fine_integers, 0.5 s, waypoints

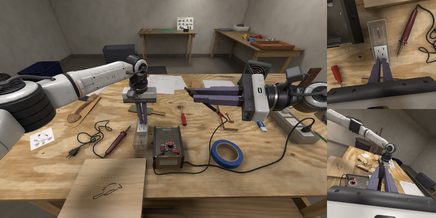R 497 -107 248, 35 92 -19, 91 -28 29, 18. L 596 93 43, 0 0 -100, -2 100 0, 8. Base. Head 0 39. Camera 156 0 469, 78 0 -63, 0 -100 0
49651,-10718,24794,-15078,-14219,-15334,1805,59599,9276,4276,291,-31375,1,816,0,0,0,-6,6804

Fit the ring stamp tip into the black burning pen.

49626,-10742,24814,-15075,-14222,-15336,0,59592,9270,4278,292,-31379,-2,16,-4,-5,-3,-3,6793
